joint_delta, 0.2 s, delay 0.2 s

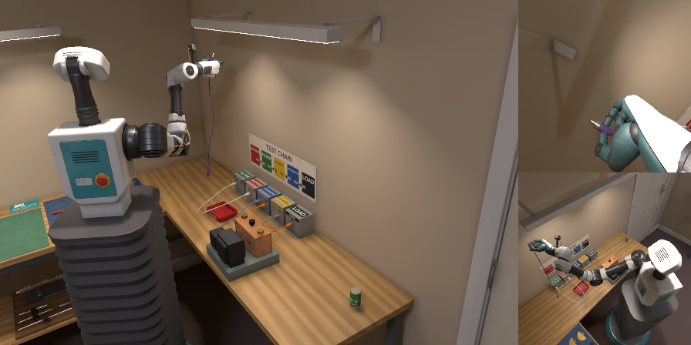R joints 62 3 88 -36 -67 123, 662 -352 699, 99 1 13, 4 -97 -23, 3, tips 18 33 106, 18 58 108, 7 46 62, -10 43 55, -22 42 50. Torso joints 458. Base. Camera -1283 -528 997, 91 0 -41, -3 -100 -6

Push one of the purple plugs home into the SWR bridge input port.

R500501502502499499497t501507497i502492496m500500500r500500500l500500500 B556535508
